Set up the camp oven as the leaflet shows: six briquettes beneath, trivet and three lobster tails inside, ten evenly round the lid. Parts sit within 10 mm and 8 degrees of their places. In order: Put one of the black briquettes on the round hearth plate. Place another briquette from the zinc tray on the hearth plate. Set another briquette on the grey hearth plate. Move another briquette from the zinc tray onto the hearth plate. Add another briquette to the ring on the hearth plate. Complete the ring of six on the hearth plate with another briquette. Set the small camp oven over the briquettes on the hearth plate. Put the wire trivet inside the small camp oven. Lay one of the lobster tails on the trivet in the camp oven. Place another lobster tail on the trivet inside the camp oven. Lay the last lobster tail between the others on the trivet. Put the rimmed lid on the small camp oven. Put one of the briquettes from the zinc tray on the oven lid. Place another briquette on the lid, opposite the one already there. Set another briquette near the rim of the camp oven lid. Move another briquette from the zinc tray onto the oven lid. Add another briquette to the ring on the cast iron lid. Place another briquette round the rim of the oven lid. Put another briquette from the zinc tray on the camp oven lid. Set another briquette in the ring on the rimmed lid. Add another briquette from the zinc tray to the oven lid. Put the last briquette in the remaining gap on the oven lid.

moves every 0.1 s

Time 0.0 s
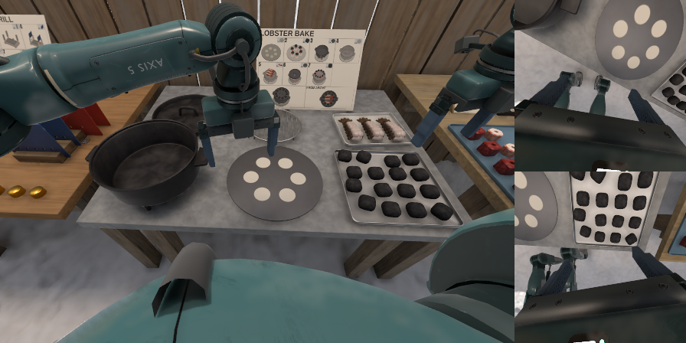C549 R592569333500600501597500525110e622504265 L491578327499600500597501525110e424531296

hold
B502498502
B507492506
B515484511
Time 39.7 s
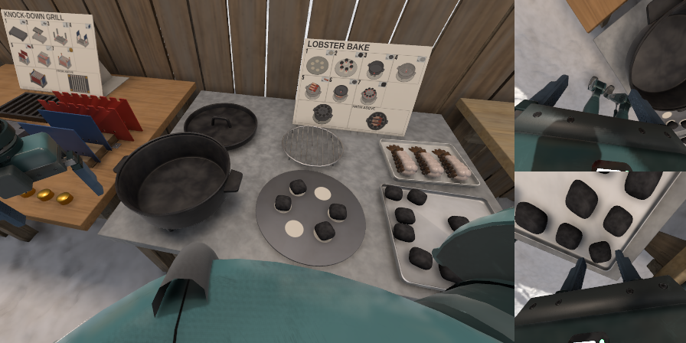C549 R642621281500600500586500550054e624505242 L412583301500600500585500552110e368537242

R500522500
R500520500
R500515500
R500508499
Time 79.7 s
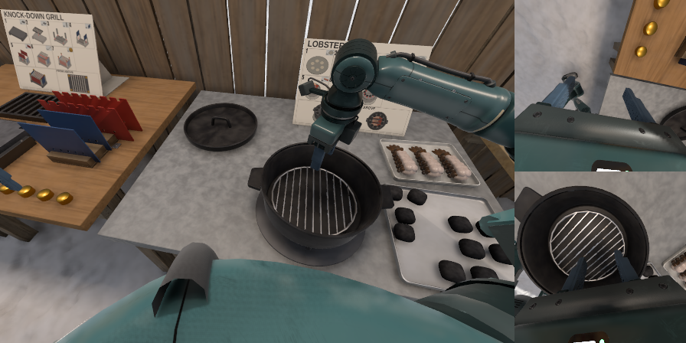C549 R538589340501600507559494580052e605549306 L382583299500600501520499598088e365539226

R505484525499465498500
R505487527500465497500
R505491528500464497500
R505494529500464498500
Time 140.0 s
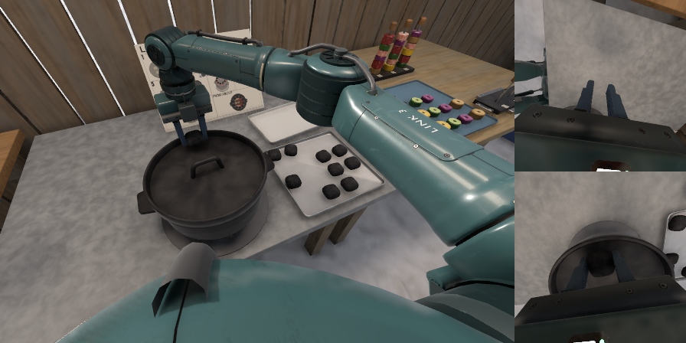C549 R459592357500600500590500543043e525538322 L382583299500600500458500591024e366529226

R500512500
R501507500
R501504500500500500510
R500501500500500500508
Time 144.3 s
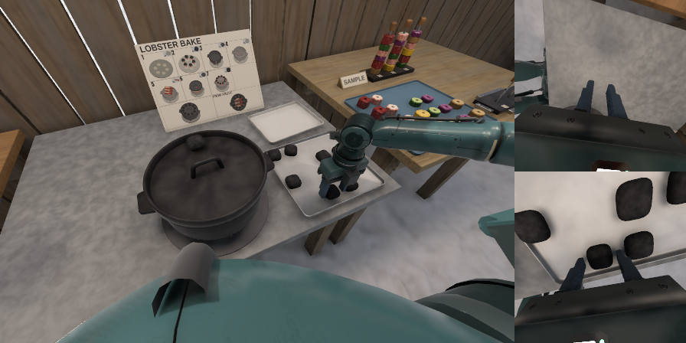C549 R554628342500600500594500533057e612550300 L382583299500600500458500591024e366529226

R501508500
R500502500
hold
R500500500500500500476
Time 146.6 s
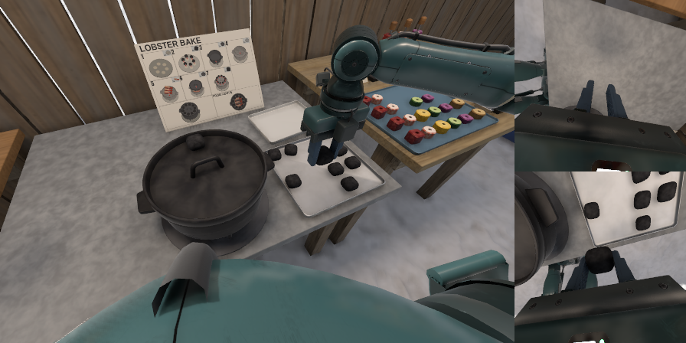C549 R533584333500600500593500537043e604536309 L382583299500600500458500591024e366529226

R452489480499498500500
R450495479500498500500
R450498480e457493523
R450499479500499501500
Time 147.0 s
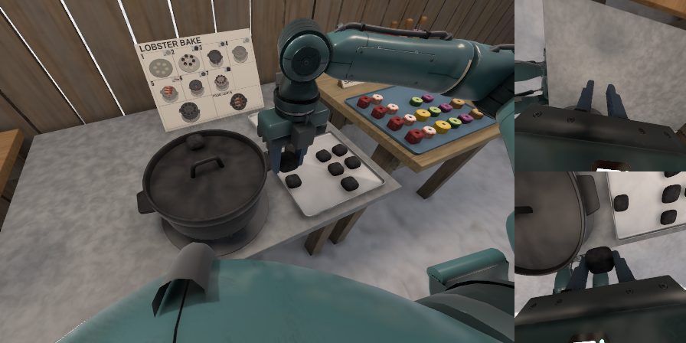C549 R512581324500600500592499539043e586534320 L382583299500600500458500591024e366529226

R449500479500498501500
R450501479500498500500
R453502481500498500500
R458503483
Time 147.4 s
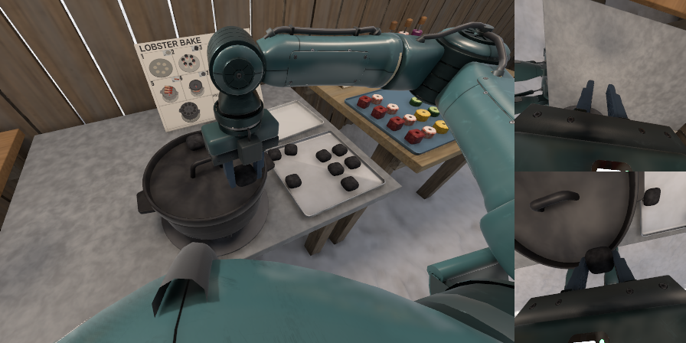C549 R491581316501600500591499542043e565533326 L382583299500600500458500591024e366529226

R468505486500499501500
R480507491
R490505496
hold
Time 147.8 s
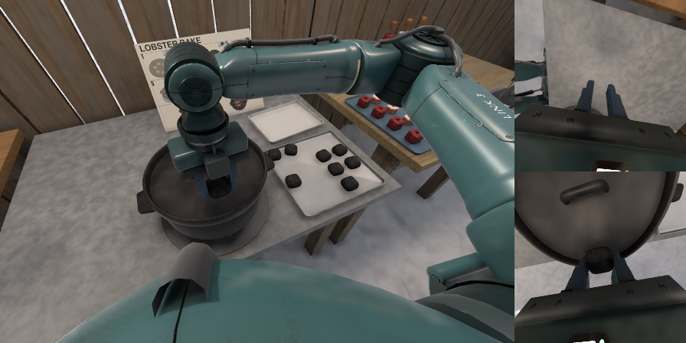C549 R481583311500600500590500543043e554534327 L382583299500600500458500591024e366529226

hold
hold
R500507500
R500515500
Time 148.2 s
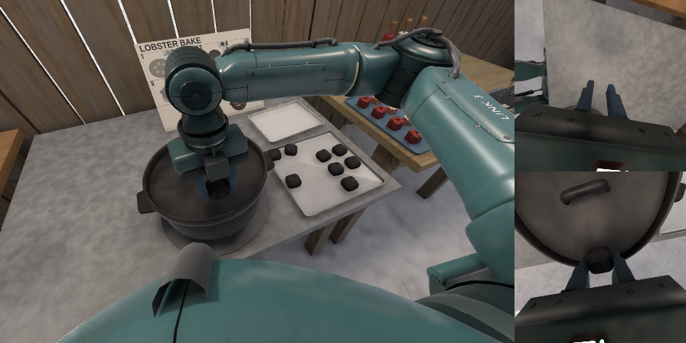C549 R481585311500600500590500543043e554535327 L382583299500600500458500591024e366529226

R500520499
R500520500
R500517500
R500512500
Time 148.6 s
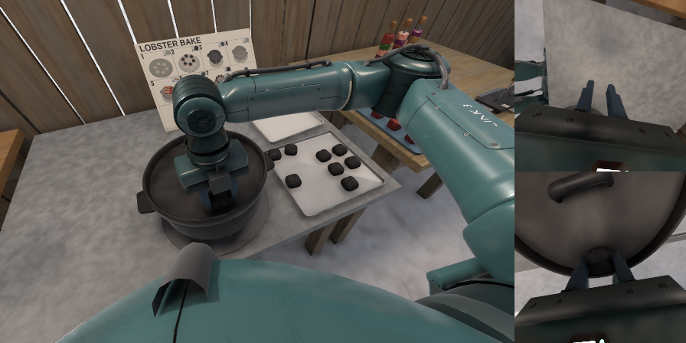C549 R481593311500600500590500543043e554539327 L382583299500600500458500591024e366529226

R500506500
R500503500500500500510
R500501500500500500508
hold
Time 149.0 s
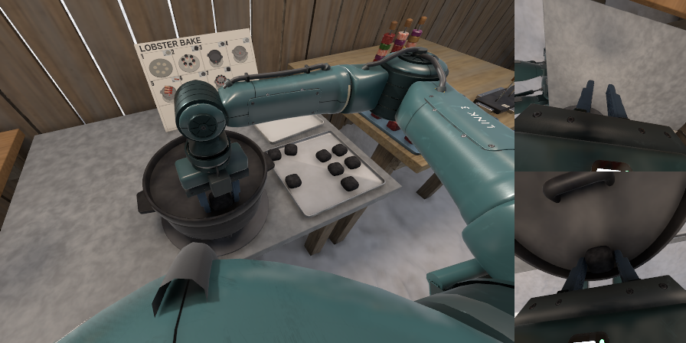C549 R481594311500600500590500543051e554540327 L382583299500600500458500591024e366529226

hold
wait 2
R500491500e499492500
R501480501e501487501
R507472506e508484500 Le500498499
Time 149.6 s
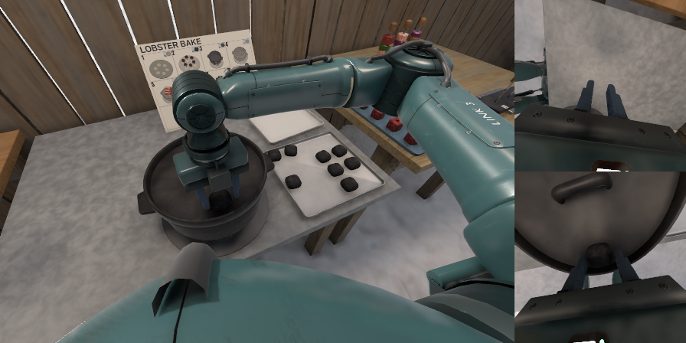C549 R481590312500600500590500543051e555538327 L382584299500600500458500591024e366529226

R515472514500499500500e517485499
R526479524
R534489532500499500503
R539497536
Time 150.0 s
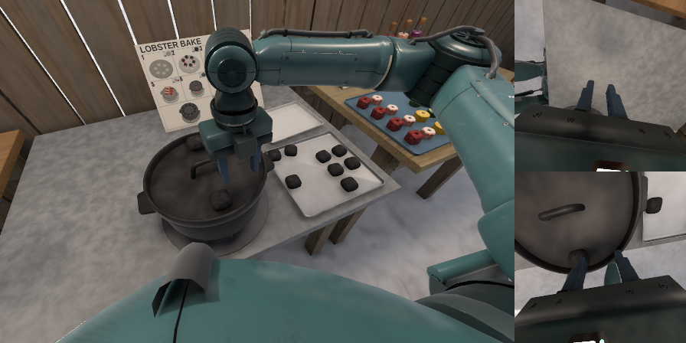C549 R493582323499600500590500544054e566534326 L382583299500600500458500591024e366529226

R539500536
R539500536500499499500
R539500536
R539500536500499500500
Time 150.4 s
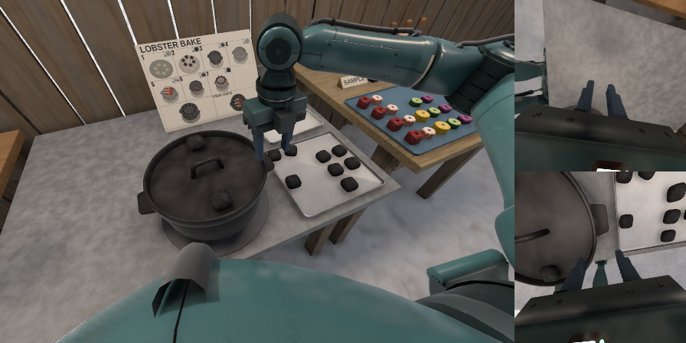C549 R510582338500600500589500545054e581535322 L382583299500600500458500591024e366529226

R539501536
R538501535500499500500e523499489
R538502535500499499503e519497490
R539505536
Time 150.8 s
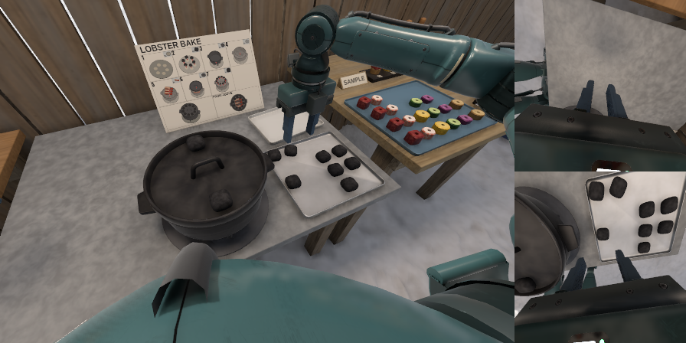C549 R527583353500600500589500546057e591535317 L382583299500600500458500591024e366529226

R539508536
R538512535500499500500
R536517534
R535523532501499500500
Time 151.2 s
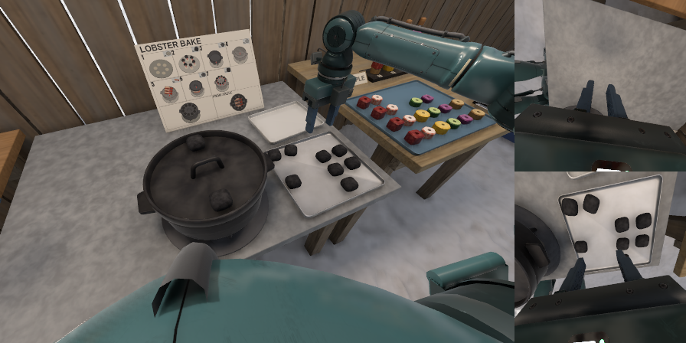C549 R543589368500600499588501547057e595538315 L382583299500600500458500591024e366529226

R531529529
R527537525500499500500
R521542520500499500500e495513503
R515544513e496513501
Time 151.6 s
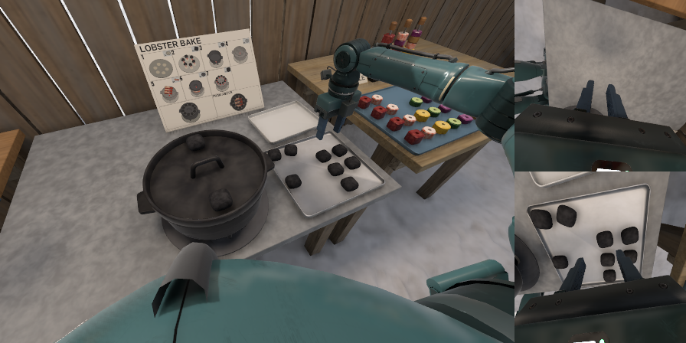C549 R554604378500600499588501548057e595543315 L382583299500600500458500591024e366529226

R509541508501499500500
R504533504
R501524502
R499511500
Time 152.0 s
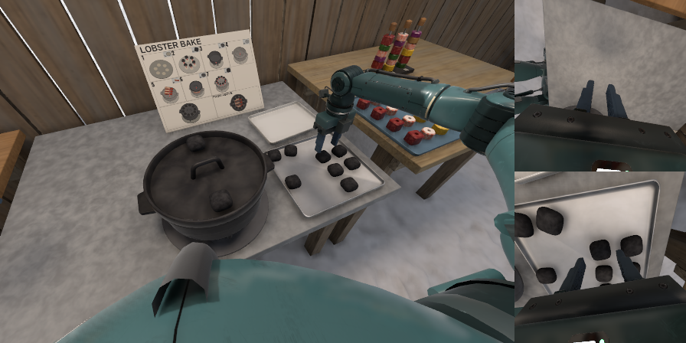C549 R555618379500600500587501549057e593549315 L382584299500600500458500591024e366529226

hold
R500500500
hold
R500501500
R500507501
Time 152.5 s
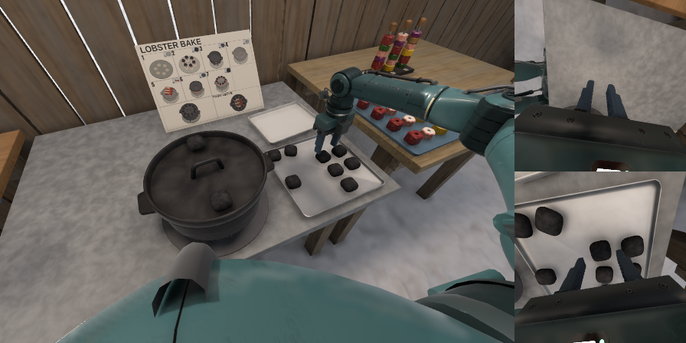C549 R555618379500600500587500549057e593549315 L382584299500600500458500591024e366529226

R500514501
R499520501
R499522501
R500520500500499500500
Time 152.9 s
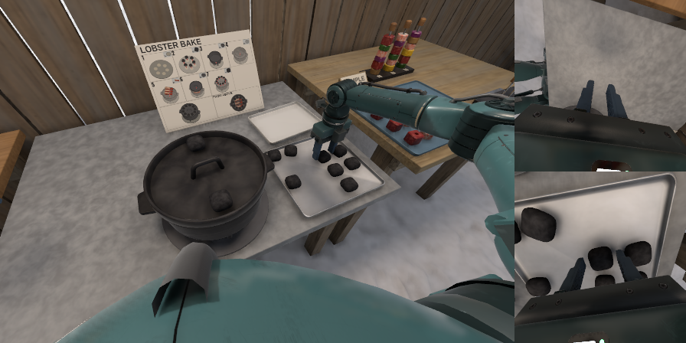C549 R555627380500600500587500549057e591553316 L382584299500600500458500591024e366529226

R500515500
R500509500
hold
hold
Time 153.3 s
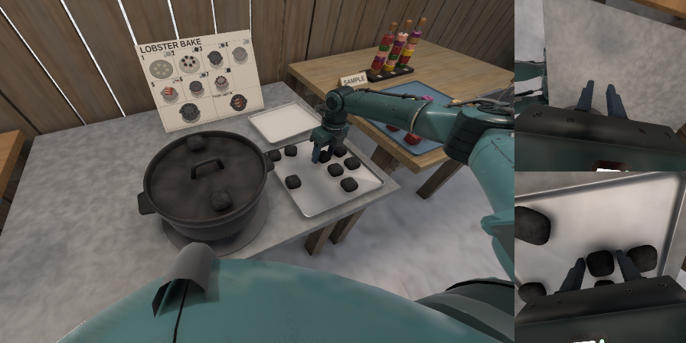C549 R555630380500600500587500550057e590555316 L382584299500600500458500591024e366529226

R500499500500500500476
hold
hold
R500500500
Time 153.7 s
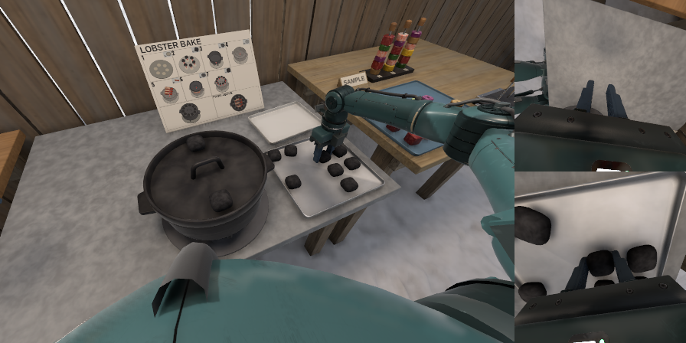C549 R555630380500600500587500550043e590555316 L382584299500600500458500591024e366529226

hold
hold
R500490500
R499479500
R497465500500499500500e507482500
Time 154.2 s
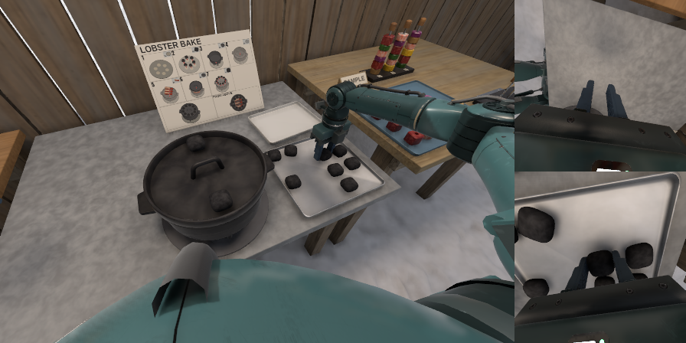C549 R555626380500600500587500550043e591553316 L382584299500600500458500591024e366529226

R496457498500498500500
R491451497500496500500
R485450496500494500500
R478452494500493499500
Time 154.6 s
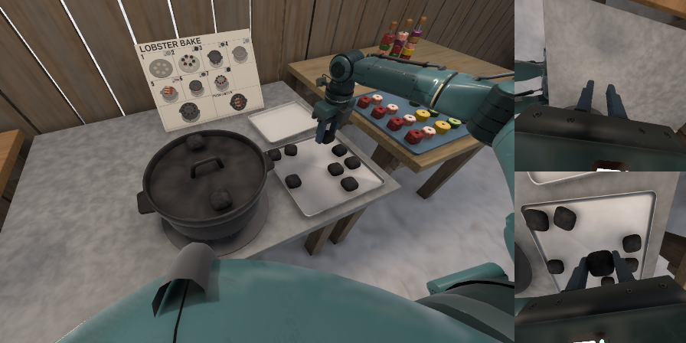C549 R551605378499600500584500554043e593544316 L382583299500600500458500591024e366529226

R473455492499493499500
R467460490499494500500e487483508
R461466488500494500500e484485508
R456472486500494500500e479486510
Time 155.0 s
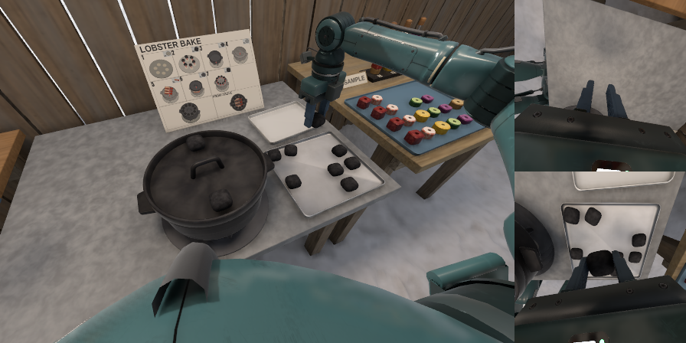C549 R537588374500600500578500562043e588538319 L382583299500600500458500591024e366529226

R454478486500494500500
R451483485500493500500
R450488484500493500500
R449492484500494501500
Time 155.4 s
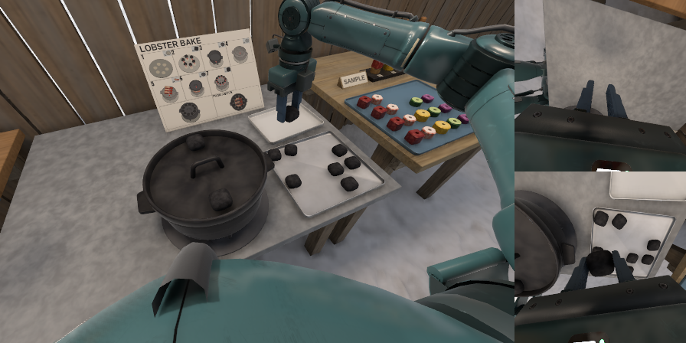C549 R517580368501600500572499570043e577534323 L382583299500600500458500591024e366529226

R449495485500494501500e466495508
R449498485500494500500
R448499484500493500500
R448500484500493500500
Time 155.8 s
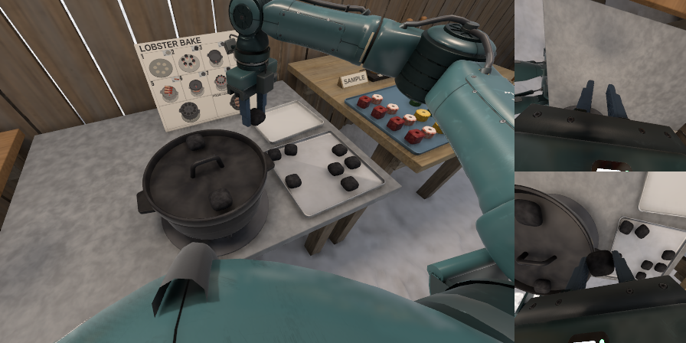C549 R495578361500600500565500576043e561532327 L382583299500600500458500591024e366529226

R448500484500494501500
R449500484500494501500e458496498
R449500484500494500500
R448500484500493500500
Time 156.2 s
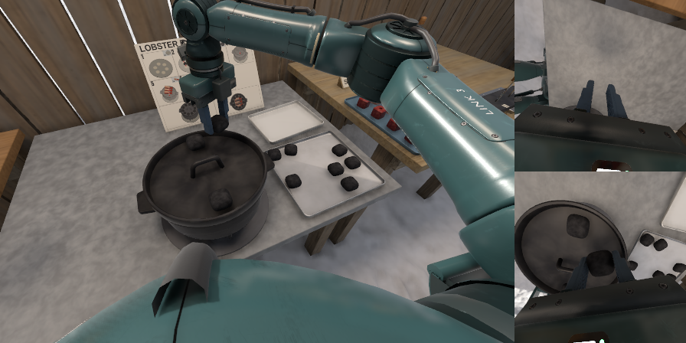C549 R473579354500600500558500582043e542531326 L382583299500600500458500591024e366529226

R449502484500493500500
R452504485501494501500
R458506487501495501500
R469510491500496501500
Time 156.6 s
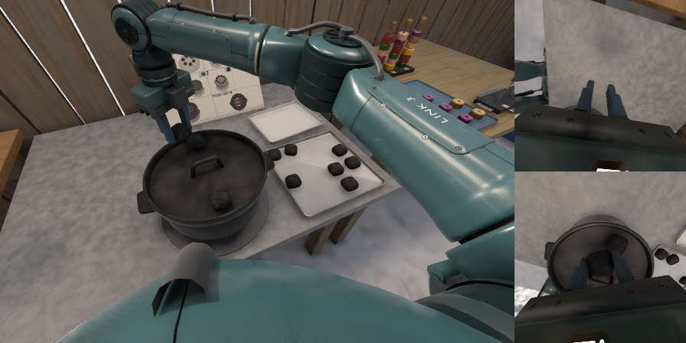C549 R453580348500600500550500586043e522532320 L382583299500600500458500591024e366529226

R482511495500497500500
R492508498
hold
hold
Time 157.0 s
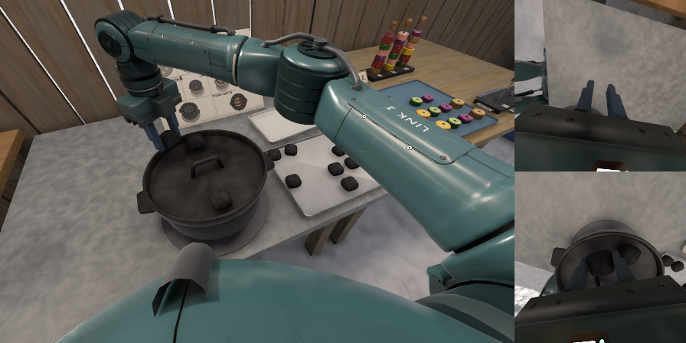C549 R448583346500600500548500588043e517534318 L382583299500600500458500591024e366529226

hold
R500507499
R500515499
R500521499e501508501
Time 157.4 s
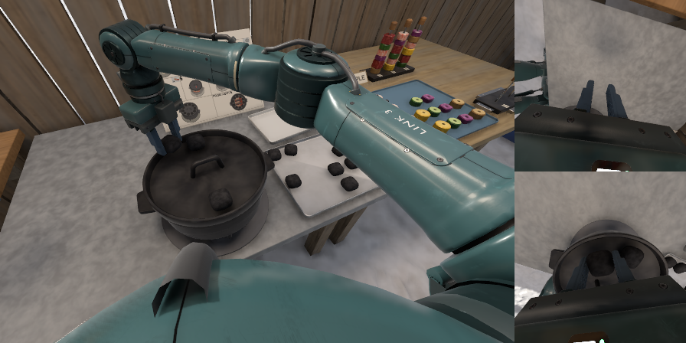C549 R448588346500600500548500588043e517536318 L382583299500600500458500591024e366529226

R500521499e501507501
R500517499
R500513500
R500506501
